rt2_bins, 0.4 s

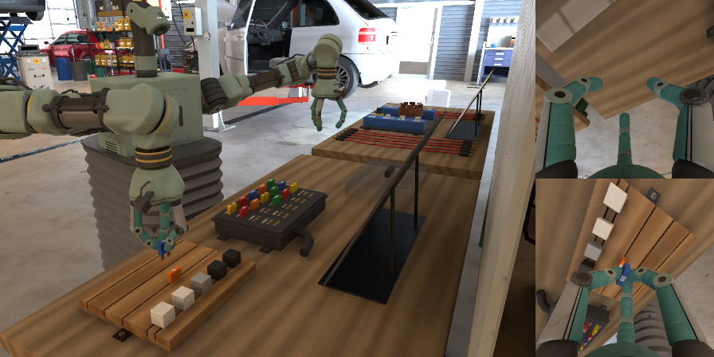R 550 -308 975, 0 0 -100, -97 -24 0, 3, tips 0 -12 145, 5 6 143, -4 6 144. L 360 441 1041, 0 0 -100, 24 -97 0, 71, tips 0 43 146, 37 -22 146, -37 -22 146. Base. Camera 1135 -645 1334, -65 68 -34, 72 69 -1

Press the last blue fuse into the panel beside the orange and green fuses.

0 116 201 129 128 128 128 174 128 128 128 128 128 128 128 128 128 128 128 128 128 128 128 127 128 128 128 128 128 128 128 128 128 128 128 128
